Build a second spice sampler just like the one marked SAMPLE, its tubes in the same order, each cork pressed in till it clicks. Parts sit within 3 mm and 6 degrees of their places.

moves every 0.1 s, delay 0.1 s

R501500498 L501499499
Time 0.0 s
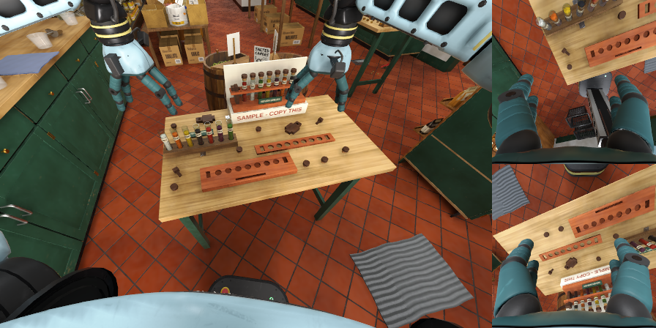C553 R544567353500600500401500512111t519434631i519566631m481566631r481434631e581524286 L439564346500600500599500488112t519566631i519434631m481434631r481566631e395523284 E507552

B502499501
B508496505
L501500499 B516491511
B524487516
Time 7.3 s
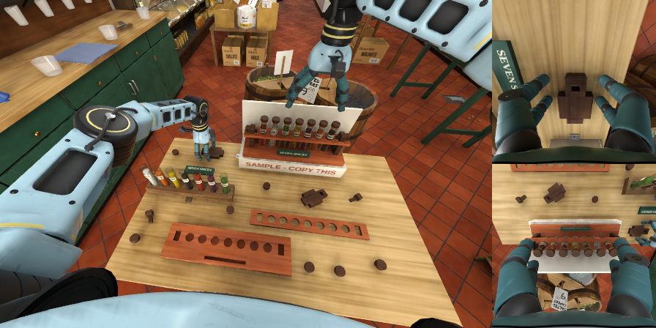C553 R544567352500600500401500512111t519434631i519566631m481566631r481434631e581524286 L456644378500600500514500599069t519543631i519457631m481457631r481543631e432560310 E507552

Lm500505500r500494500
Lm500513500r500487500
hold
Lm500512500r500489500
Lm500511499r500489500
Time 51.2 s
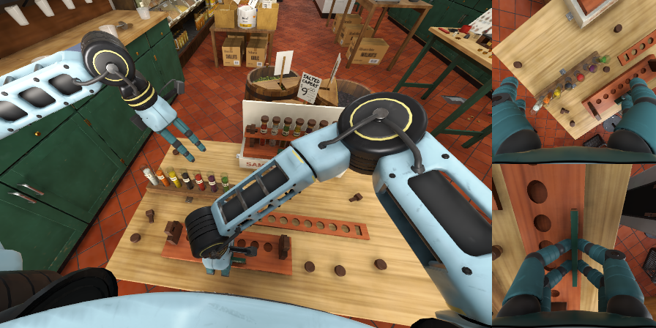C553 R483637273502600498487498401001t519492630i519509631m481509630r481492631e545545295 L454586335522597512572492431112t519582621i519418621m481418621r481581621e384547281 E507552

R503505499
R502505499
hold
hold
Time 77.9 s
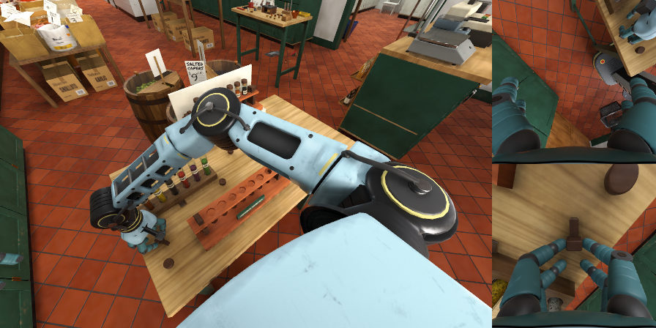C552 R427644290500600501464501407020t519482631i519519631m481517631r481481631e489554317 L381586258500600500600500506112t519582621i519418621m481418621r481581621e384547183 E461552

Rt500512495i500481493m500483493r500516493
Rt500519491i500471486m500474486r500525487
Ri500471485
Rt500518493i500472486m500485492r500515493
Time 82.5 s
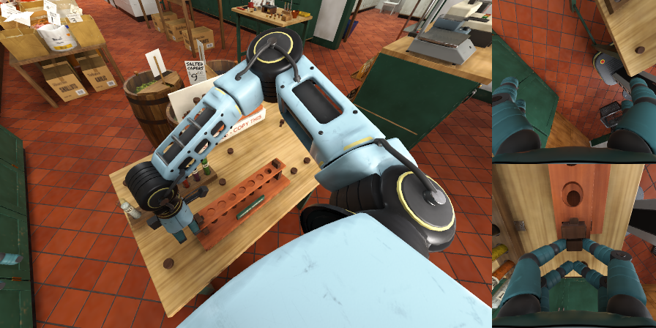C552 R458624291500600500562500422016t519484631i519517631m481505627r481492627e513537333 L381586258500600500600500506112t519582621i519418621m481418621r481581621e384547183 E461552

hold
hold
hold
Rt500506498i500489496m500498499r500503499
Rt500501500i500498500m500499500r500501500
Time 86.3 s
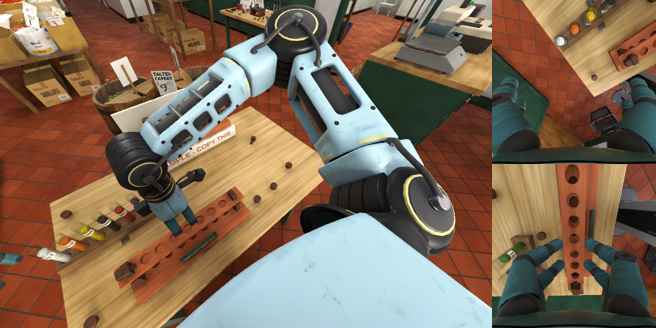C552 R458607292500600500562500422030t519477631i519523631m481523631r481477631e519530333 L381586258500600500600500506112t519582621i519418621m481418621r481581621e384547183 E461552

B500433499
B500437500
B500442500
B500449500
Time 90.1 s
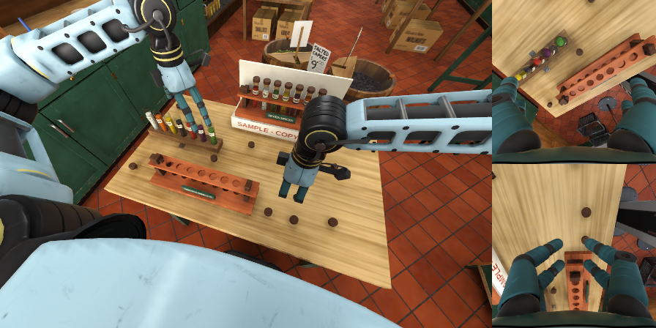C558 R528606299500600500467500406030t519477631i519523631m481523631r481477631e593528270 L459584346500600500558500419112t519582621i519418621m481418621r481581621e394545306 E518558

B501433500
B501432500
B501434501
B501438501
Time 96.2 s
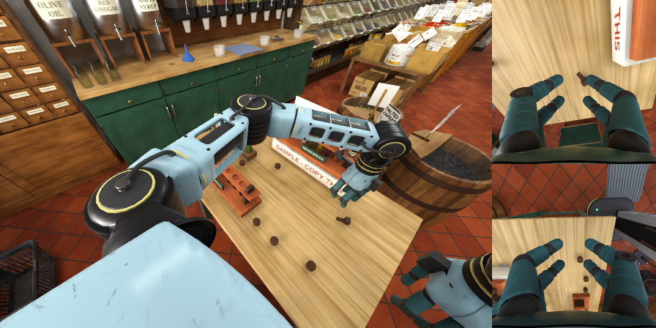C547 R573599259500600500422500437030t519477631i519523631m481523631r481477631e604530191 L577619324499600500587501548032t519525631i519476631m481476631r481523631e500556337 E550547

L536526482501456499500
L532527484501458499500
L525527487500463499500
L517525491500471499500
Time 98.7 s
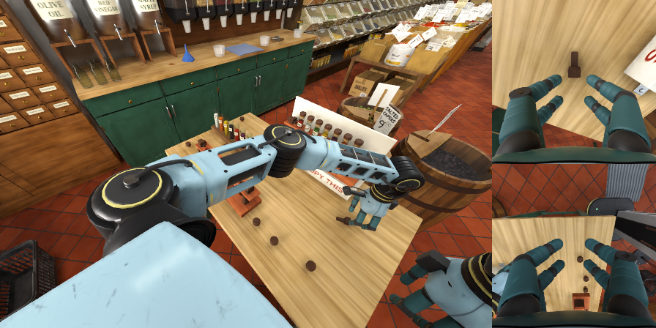C547 R573599260500600500422500437030t519477631i519523631m481523631r481477631e604530191 L591638317500600500538501593034t519525631i519475631m481475631r481525631e516567321 E550547

L499519499
L499511500
hold
L498501500500500500500
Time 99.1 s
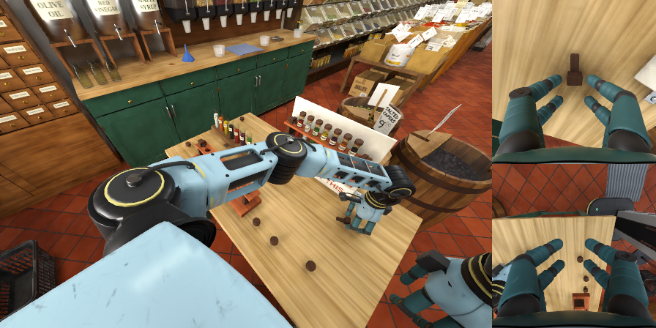C547 R573599260500600500422500437030t519477631i519523631m481523631r481477631e604530191 L592645317500600500538500593034t519525631i519475631m481475631r481525631e517570319 E550547

hold
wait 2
Lt500489500i500510500m500510500r500490500
Lt500494498i500508498m500508498r500492498
Lt500496500i500504500m500503500r500497500
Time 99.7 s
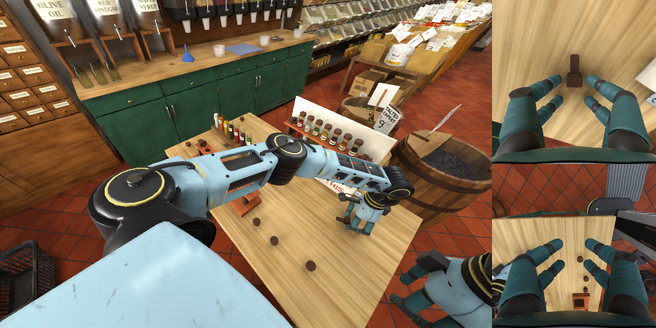C547 R573599260500600500422500437030t519477631i519523631m481523631r481477631e604530191 L591646317500600500538500593031t519523631i519476631m481476631r481523631e517571319 E550547

Lt500496500i500504500m500504500r500496500
Lt500497501
Lt500496501
Lt500496498i500507498m500505498r500495498
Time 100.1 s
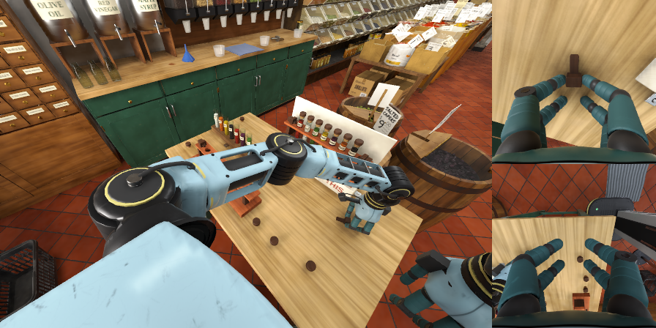C547 R573599260500600500422500437030t519477631i519523631m481523631r481477631e604530191 L591646317500600500538500593019t519517631i519482631m481483631r481517631e517571319 E550547

Lt500488494i500518492m500516493r500484493
Lt500483491i500527487m500523488r500477488
Lt500485493i500525488m500518491r500482491
Lt500484493i500527487m500514493r500486493
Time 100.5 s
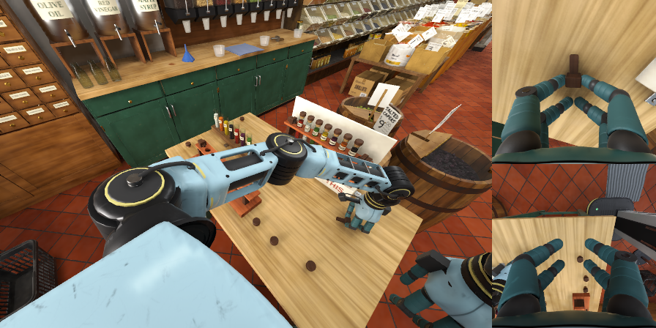C547 R573599260500600500422500437030t519477631i519523631m481523631r481477631e604530191 L591646317500600500538500593016t519515630i519483631m481494626r481505626e517571319 E550547

hold
Lt500484493
Lt500484494
L499498499
L499494499t500485494i500525488m500512494r500488494
L499487499
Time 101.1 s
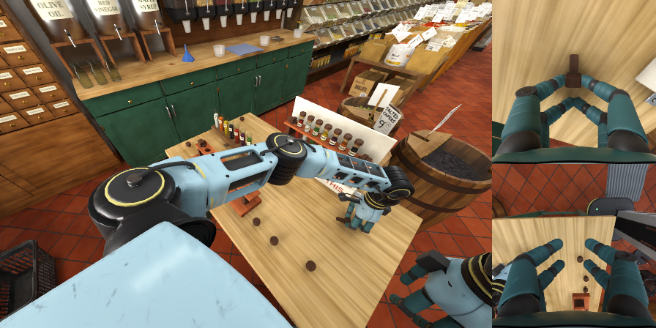C547 R573599260500600500422500437030t519477631i519523631m481523631r481477631e604530191 L591646317500600500538500593016t519515630i519483631m481494627r481505627e517570319 E550547

L499478500t500486495i500524490m500511495r500490495
L498471500i500523490m500510495
L498469500t500487495m500509495r500491495
L498471500i500522490
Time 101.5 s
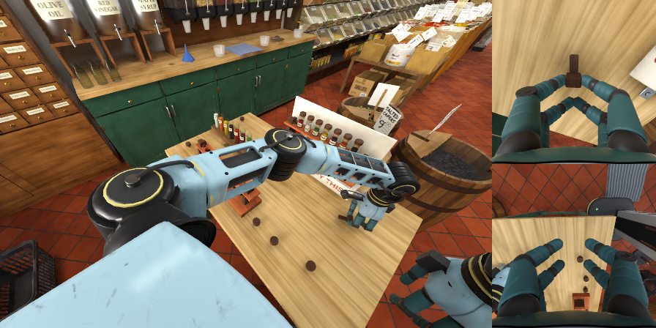C547 R573599260500600500422500437030t519477631i519523631m481523631r481477631e604530191 L592640317500600500538500593016t519515630i519483631m481494627r481505627e516568321 E550547

L499480500t500488495i500520491m500508496r500493496
Lt500489496m500507497r500493497
Li500519492m500506497
Lr500494497
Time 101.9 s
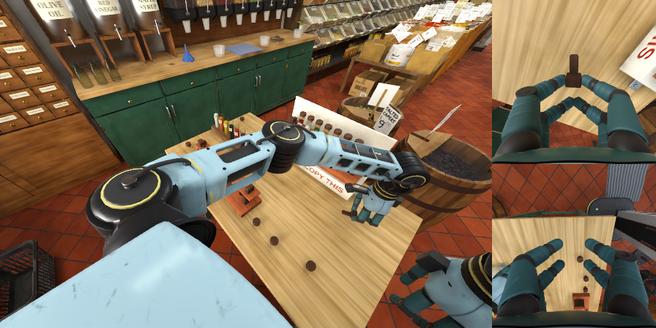C547 R573599260500600500422500437030t519477631i519523631m481523631r481477631e604530191 L592633317500600500538500593016t519515630i519483631m481494627r481506627e516564322 E550547

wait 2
R499498500 L498497499
R499492500e500491501 L498492499e501493499
R499484500e500483501 L499483500e501485498
R499475500e500474501 L499474500e501476498
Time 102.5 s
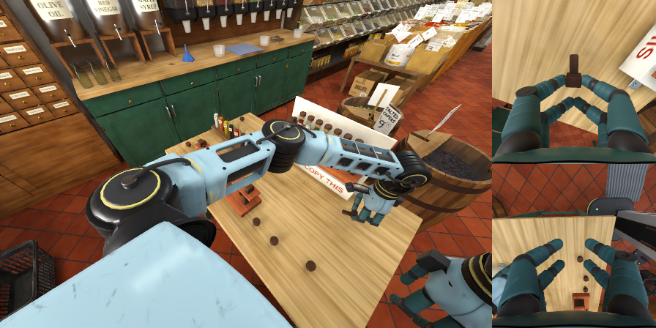C547 R573599260500600500422500437030t519477631i519523631m481523631r481477631e603530191 L591632317500600500538500593016t519515630i519483631m481494627r481506627e516564323 E550547

R498467499e499470500 L498467499e501470499
R499466499e499470500 L498466499e501469499
R499466500e500471500 L498466500e501470499
R499469500e500471501 L499468500e501471498
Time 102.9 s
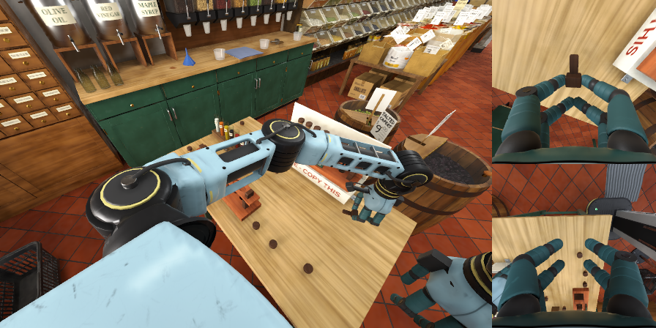C547 R573598260500600500422500437030t519477631i519523631m481523631r481477631e603528191 L591631317500600500538500593016t519515630i519483631m481494627r481506627e516562323 E550547

R499470500e500471501 L499470500e501471498
R499471499e500471501 L499471499e501472498
R498470499e500471501 L498470499e501471498
R498473499e501472501 L498473499e501472498
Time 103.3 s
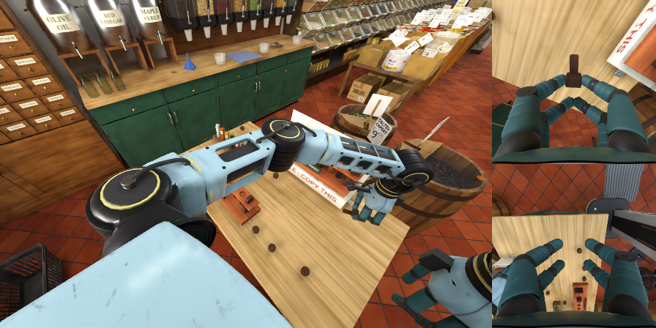C547 R573597260500600500422500437030t519477631i519523631m481523631r481477631e603529191 L592631317500600500538500593016t519515630i519483631m481494627r481506627e516564323 E550547

R498479500e501476502 L498479500e502477497
hold
R499495500
Lt500490496m500505497
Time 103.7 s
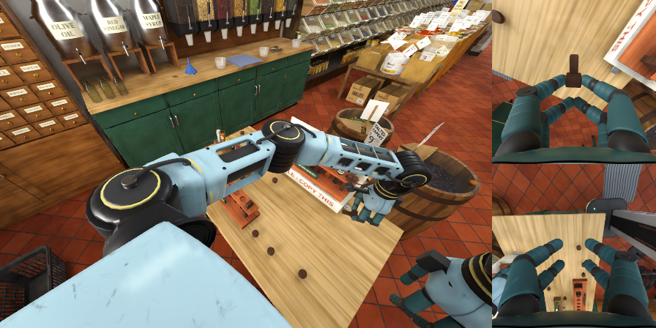C547 R573599260500600500422500437030t519477631i519523631m481523631r481477631e603530191 L591633317500600500538500593016t519515630i519483631m481494627r481506627e516564323 E550547

hold
hold
L485500501500502500500
L471503502500505500500t500488496i500521491m500508497r500492497
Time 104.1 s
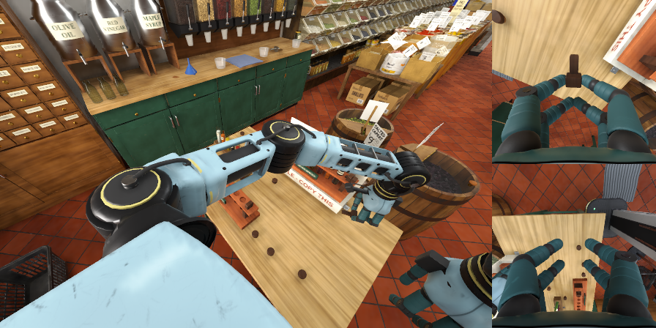C547 R573599260500600500422500437030t519477631i519523631m481523631r481477631e603530191 L591633317500600500538500593017t519516630i519483631m481493627r481506627e516564322 E550547

L453505505500508500500
L440507506499510500500
L431508508499511501500
L428509507499511501500t500489496i500519491m500507496r500494496
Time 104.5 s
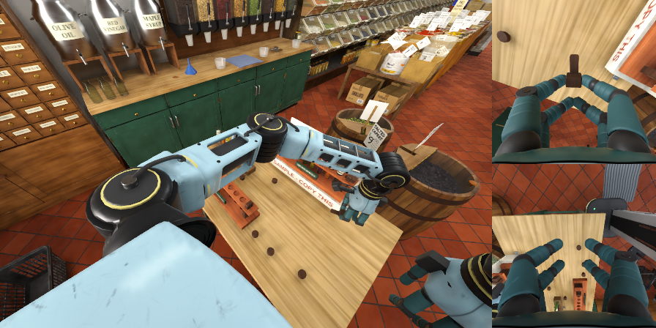C547 R573599260500600500422500437030t519477631i519523631m481523631r481477631e603530191 L580634318501600501544499590016t519516631i519483631m481494627r481505627e505564332 E550547

L427509507499512501500i500518492m500506497r500495497
L427509506499512502500t500490497i500517493m500505498r500496498
L427509507499512502500m500504498
L427510507499512502500
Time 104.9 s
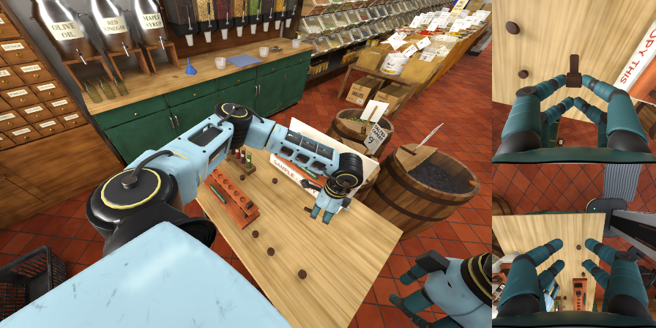C547 R573599260500600500422500437030t519477631i519523631m481523631r481477631e604530191 L558637321501600500555499584016t519516631i519483631m481494627r481506627e486564343 E550547

L427510507499512502500
L427510507499512502500
L428511506500512501500t500491497i500515494m500503499r500497499
L431514506500511501500
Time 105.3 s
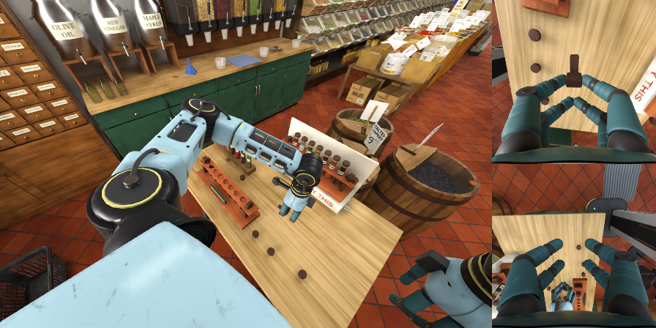C547 R573599260500600500422500437030t519477631i519523631m481523631r481477631e604530191 L533641324500600500567500575017t519516631i519484631m481494627r481506628e460563346 E550547

L441518505500510501500i500514494m500502499r500498499
L455522503499509501500
L473520502t500492498i500514495
L487517500t500492497
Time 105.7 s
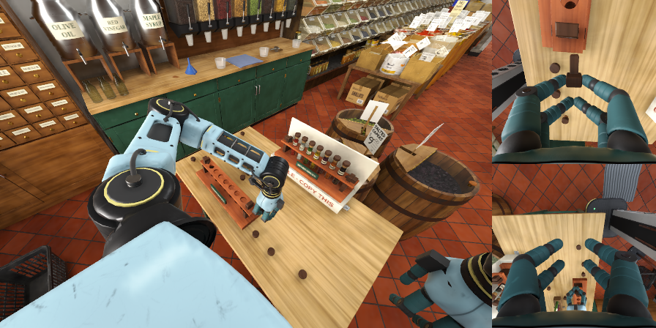C547 R573599260500600500422500437030t519477631i519523631m481523631r481477631e604530191 L516646326500600499574500568017t519516631i519483631m481493628r481507628e448563344 E550547

L495510499
L498506499
hold
hold
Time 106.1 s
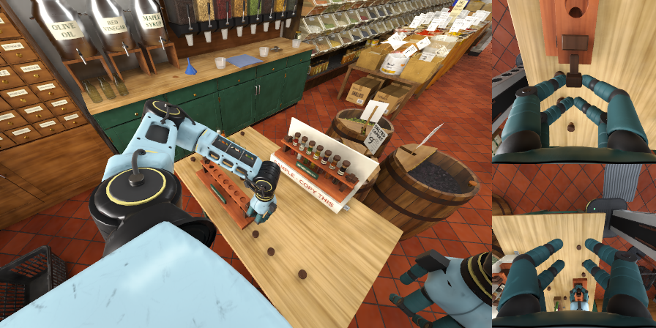C547 R573599260500600500422500437030t519477631i519523631m481523631r481477631e604530191 L513650326499600499576501565017t519516631i519483631m481493628r481507628e445564344 E550547

Lt500491497i500515494m500503498r500497498
hold
Lm500504498r500496498
Lt500490496i500516493
L500499499i500517493m500505498r500495498
Lt500489496
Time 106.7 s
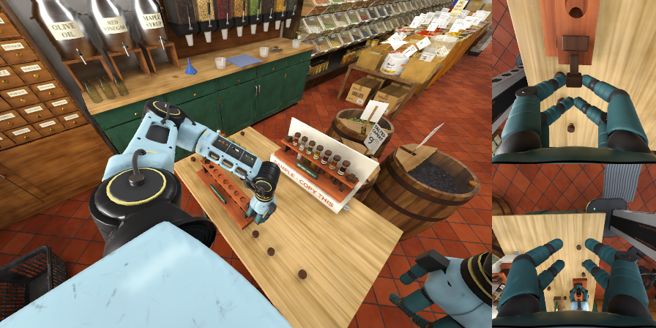C547 R573599260500600500422500437030t519477631i519523631m481523631r481477631e604530191 L513651326499600499576501566017t519516631i519483631m481493627r481506627e446564344 E550547

L501499498i500518492m500506497r500494497
Li500519492
hold
Lr500494497
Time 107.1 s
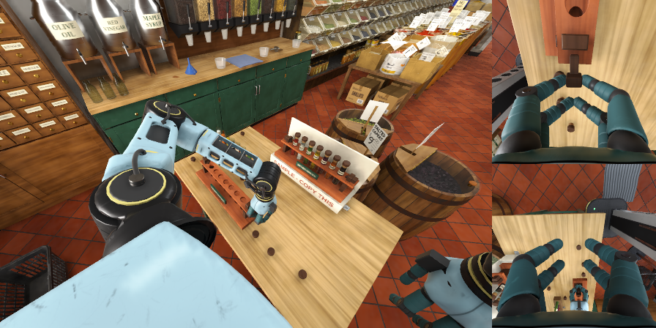C547 R573599260500600500422500437030t519477631i519523631m481523631r481477631e604530191 L513651326499600499575501566016t519516631i519484630m481494627r481506627e446564344 E550547

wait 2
L499500499501501500500
L499502500502501500500
L497503501
L496503503
L495501504501500499500
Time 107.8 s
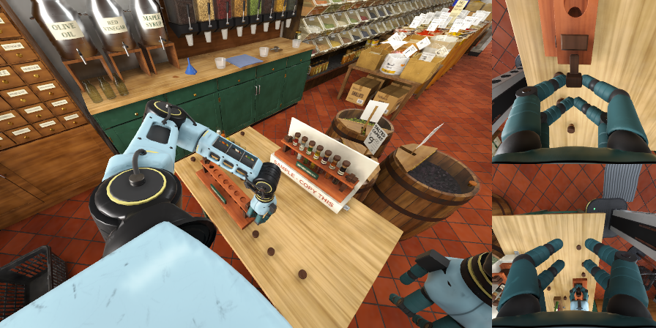C547 R573599260500600500422500437030t519477631i519523631m481523631r481477631e604530191 L513651326499600500576501565016t519516631i519484630m481494627r481506627e446564344 E550547

L495500505
L494499505
L494500505
L494500505
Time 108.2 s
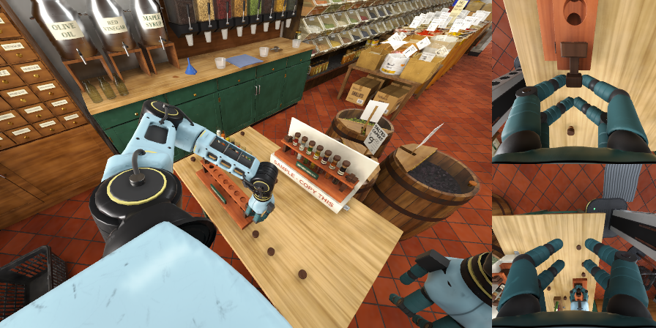C547 R573599260500600500422500437030t519477631i519523631m481523631r481477631e604530191 L511652328500600501576500565016t519516631i519484630m481494627r481506627e444564343 E550547

L495500505
L495499505
L495499505
L495499505
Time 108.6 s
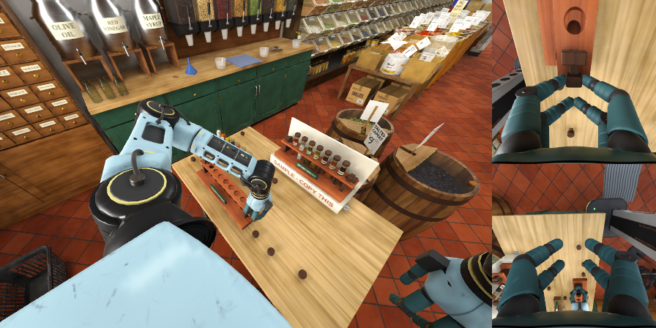C547 R573599260500600500422500437030t519477631i519523631m481523631r481477631e604530191 L509652330500600501576500565016t519516631i519484630m481494627r481506627e442563343 E550547

L495499505
L495499504
L496499503
hold
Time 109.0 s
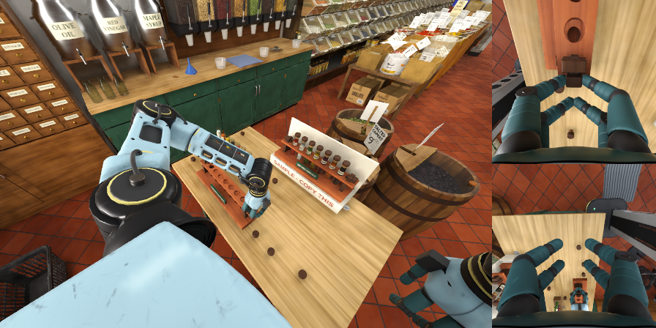C547 R573599260500600500422500437030t519477631i519523631m481523631r481477631e604530191 L508652332500600501576500565016t519516631i519484630m481494627r481506627e440563342 E550547

hold
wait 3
L499499500
hold
hold
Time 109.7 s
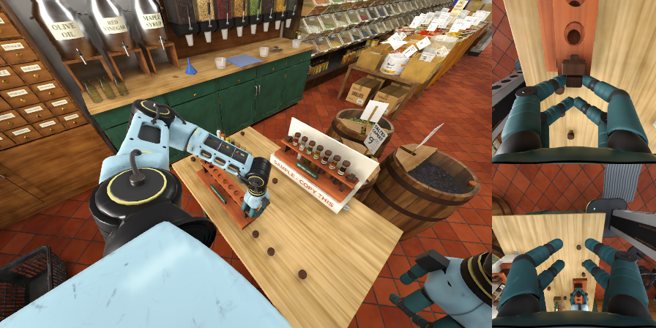C547 R573599260500600500422500437030t519477631i519523631m481523631r481477631e604530191 L508652332500600501576500565016t519516631i519484630m481494627r481506627e440563342 E550547

L499499500
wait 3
Lt500492497i500513495m500504498r500496498
Lt500498500i500504499m500501500r500499500
Lt500501500i500499500m500499500r500501500
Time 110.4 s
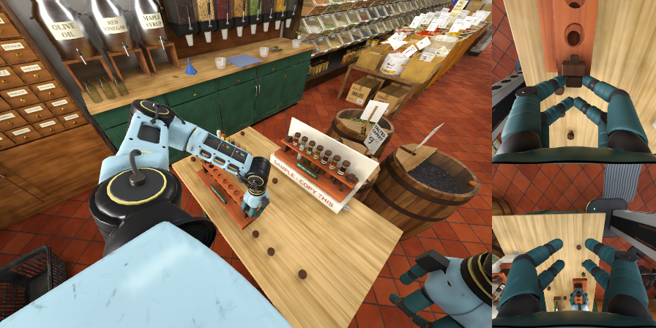C547 R573599260500600500422500437030t519477631i519523631m481523631r481477631e604530191 L507652333500600501576500565017t519516631i519484630m481494627r481506627e440563342 E550547

Lt500503500i500497500m500497500r500503500
Lt500505500i500495500m500493501r500507501
Lt500507500i500494500m500489502r500511502
Lt500504500m500489503r500512503
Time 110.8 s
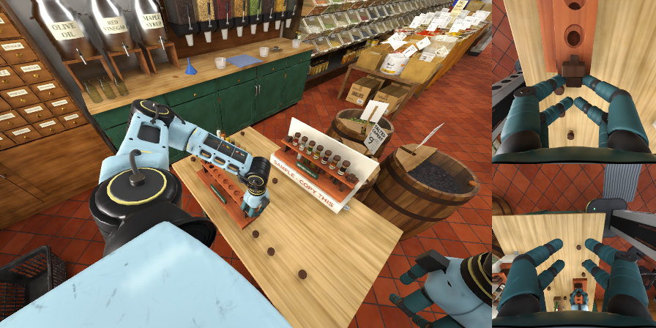C547 R573599260500600500422500437030t519477631i519523631m481523631r481477631e604530191 L507652333500600501576500565023t519519631i519480631m481491627r481509627e440563342 E550547

Li500498500m500491503r500510503
Lm500494502r500507502
Li500501500m500496501
L500498499
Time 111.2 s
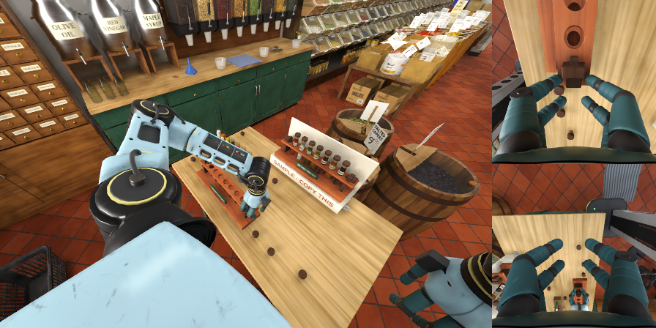C547 R573599260500600500422500437030t519477631i519523631m481523631r481477631e604530191 L507652333500600501576500565031t519523631i519476631m481480631r481521631e440563342 E550547

L500489499m500498500
L500478500r500501500
L499466505
L499460511
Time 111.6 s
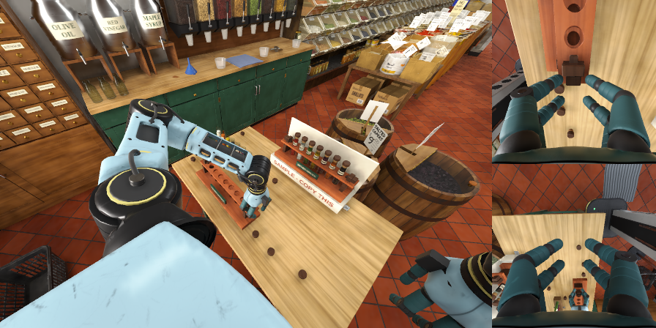C547 R573599260500600500422500437030t519477631i519523631m481523631r481477631e604530191 L507649333500600501576499565030t519523631i519477631m481477631r481522631e439562342 E550547

L499463516
L499471518499500500500
L499482514
hold
